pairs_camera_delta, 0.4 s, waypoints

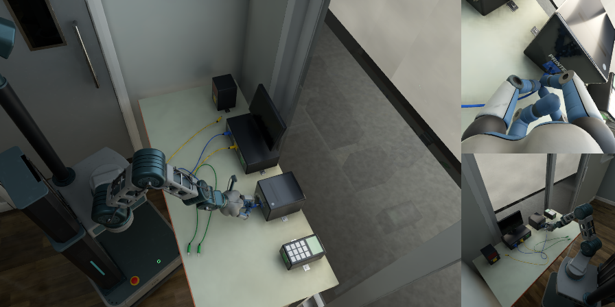R 69 221 1397, 62 24 75, 32 80 -51, 1, tips 0 -7 155, 19 0 157, 0 13 154, 24 0 98. Base. Camera 2124, 5 -56 -83

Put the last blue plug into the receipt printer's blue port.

position x=+11 y=-3 z=+3 grip=-1 thumb thumb_x=+0 thumb_y=+6 thumb_z=-3 index index_x=-2 index_y=+0 index_z=-1 middle middle_x=+0 middle_y=-9 middle_z=-4 ring ring_x=+0 ring_y=+0 ring_z=+0 | base forward=+0 left=+0 turn_left=+0.0
